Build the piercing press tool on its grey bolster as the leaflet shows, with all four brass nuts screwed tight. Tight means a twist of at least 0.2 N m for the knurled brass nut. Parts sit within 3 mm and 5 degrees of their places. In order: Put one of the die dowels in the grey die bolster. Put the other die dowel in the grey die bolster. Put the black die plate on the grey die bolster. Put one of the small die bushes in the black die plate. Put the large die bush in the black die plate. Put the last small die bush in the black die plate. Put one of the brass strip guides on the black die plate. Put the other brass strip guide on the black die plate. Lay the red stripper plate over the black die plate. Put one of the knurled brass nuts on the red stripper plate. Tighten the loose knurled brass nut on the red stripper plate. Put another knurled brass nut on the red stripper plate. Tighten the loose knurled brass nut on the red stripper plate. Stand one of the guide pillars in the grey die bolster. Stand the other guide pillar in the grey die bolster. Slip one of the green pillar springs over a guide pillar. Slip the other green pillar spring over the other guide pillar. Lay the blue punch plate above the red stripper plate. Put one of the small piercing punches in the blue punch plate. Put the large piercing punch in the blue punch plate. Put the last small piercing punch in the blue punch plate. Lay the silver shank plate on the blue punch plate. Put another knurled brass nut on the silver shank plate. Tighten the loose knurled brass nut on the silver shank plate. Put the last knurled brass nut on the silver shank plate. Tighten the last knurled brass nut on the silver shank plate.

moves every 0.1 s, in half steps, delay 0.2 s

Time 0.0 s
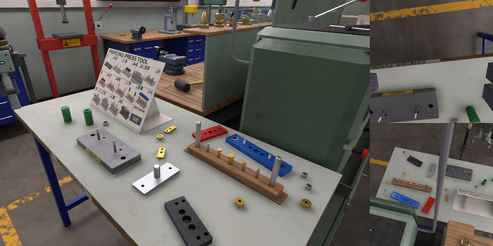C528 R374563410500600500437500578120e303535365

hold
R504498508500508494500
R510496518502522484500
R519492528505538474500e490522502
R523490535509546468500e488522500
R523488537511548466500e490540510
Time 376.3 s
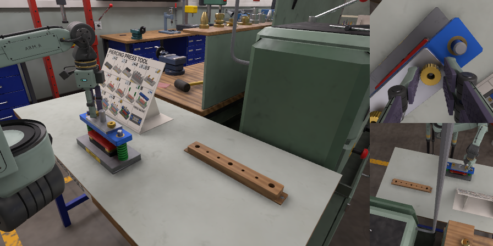C528 R422580434500600500474500597031e353536377

R500500500500386500500e500500500
R500500500500386500500e500502502
R500500500500388500500e500498498
R500500500500386500500e500502500
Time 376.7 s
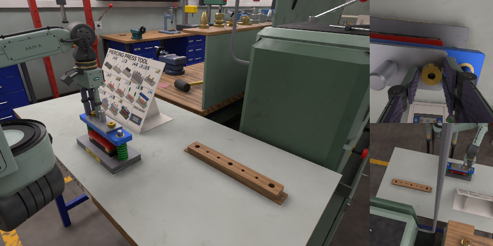C528 R421580433500600500411500545031e353537377

R500498500500388500500e500500500
R500500500500412498500e498510504
R500500500500460500500
R500500500500490500500
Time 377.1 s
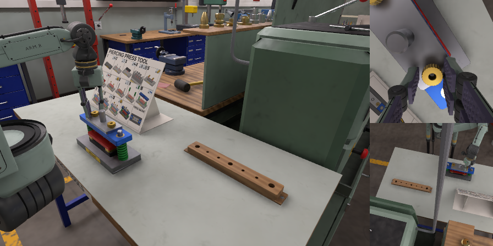C528 R422580433500600500405500468031e353537377

R500500500
hold
R500500500500500500469
hold
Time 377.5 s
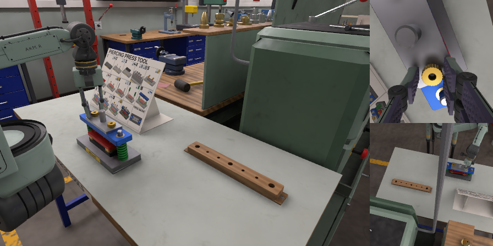C528 R422580433500600500407500463031e353538377

hold
hold
hold
hold
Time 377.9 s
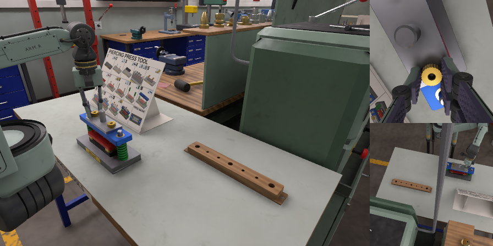C528 R421580433500600500407500463024e353538377

R502500500500526500500
R502500500500570500500
R502500500500598500500e498528516
R502500500500608500500e500510506
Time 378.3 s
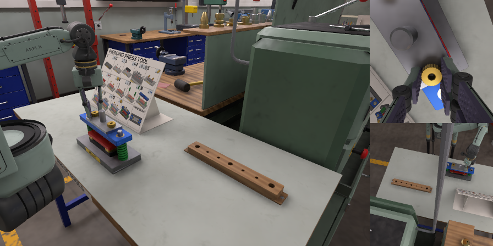C528 R421580433500600500401500487023e353541379

R500500500500612500500e500496498
R500500502500610500500e500502502
R500500502500608500500e500498500
R500500502500610500500e500500500
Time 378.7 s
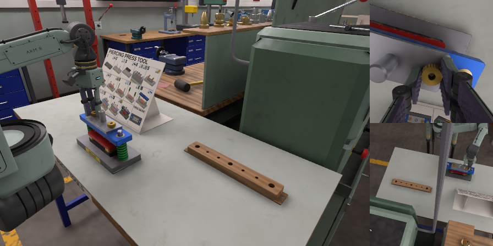C528 R421580433500600500423500564023e353543380

R500500502500610500500e500496498
R500500502500608500500e500504502
R500500502500610500500e500500500
R500500502500608500500e500504502
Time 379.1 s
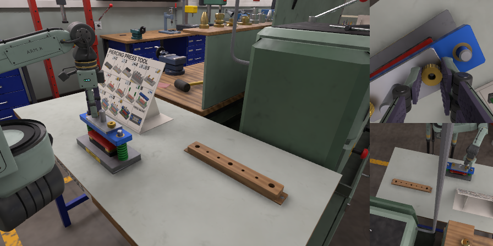C528 R422580433500600500496500600023e353543380

R500500502502608498500e498502498
R500500502502612498500e500498498
R500500502502612500500e500500500
R502500502500610500500e500502502
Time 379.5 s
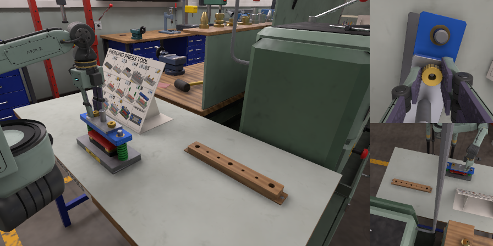C528 R421580433500600500570500571024e353543380

R502500500500610500500e500502502
R502500500500610500500e500494496
R502500500500612500500e500502500
R502500500500612500500e498526512
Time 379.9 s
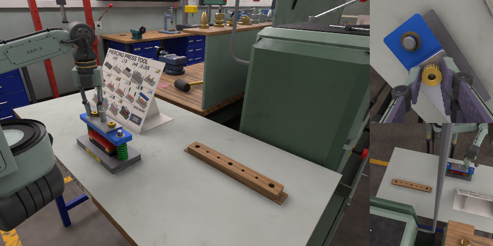C528 R421580433500600500600500496024e353542380

R502500500500586498500
R500502500500540498500
hold
hold
